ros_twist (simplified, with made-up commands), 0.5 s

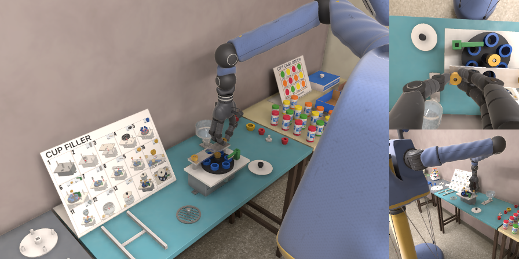R 683 -237 171, 0 0 -100, 2 100 0, 14, tips 0 -19 177, 15 17 177, -15 18 177. Base. Camera -128 696 961, 62 -59 -52, -69 -72 -1

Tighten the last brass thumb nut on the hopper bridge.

twist: {linear: {x: -0.005, y: 0.001, z: 0.000}, angular: {x: -0.02, y: -0.01, z: -1.80}}
gripper: {position: 0.000}
thumb: {thumb_x: 0.000, thumb_y: 0.000, thumb_z: 0.000}
index: {index_x: 0.000, index_y: 0.000, index_z: 0.000}
middle: {middle_x: 0.000, middle_y: 0.000, middle_z: 0.000}
cmd_vel: {linear: {x: 0.000, y: 0.000}, angular: {z: 0.000}}
